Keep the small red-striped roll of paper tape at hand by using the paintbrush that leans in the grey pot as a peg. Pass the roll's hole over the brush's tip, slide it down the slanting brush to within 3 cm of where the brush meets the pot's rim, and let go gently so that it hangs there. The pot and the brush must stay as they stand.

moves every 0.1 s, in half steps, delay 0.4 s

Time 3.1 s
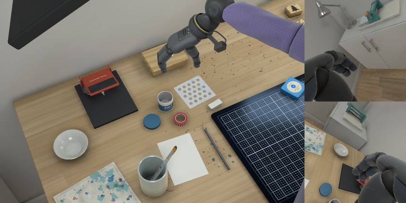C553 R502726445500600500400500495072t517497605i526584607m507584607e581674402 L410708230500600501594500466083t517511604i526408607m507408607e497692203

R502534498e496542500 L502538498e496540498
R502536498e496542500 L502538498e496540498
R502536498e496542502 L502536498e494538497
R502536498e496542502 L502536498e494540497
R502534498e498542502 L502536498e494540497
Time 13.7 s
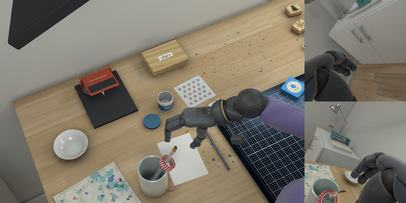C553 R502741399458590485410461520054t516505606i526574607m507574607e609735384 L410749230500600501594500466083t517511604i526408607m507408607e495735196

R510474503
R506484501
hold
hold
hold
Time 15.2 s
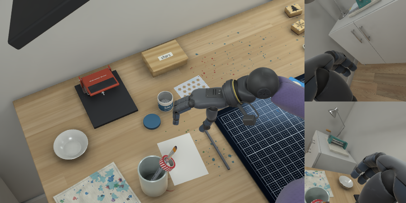C553 R507727401458590485410461520054t516505606i526574607m507574607e611730389 L410749230500600501594500466083t517511604i526408607m507408607e495735196

done
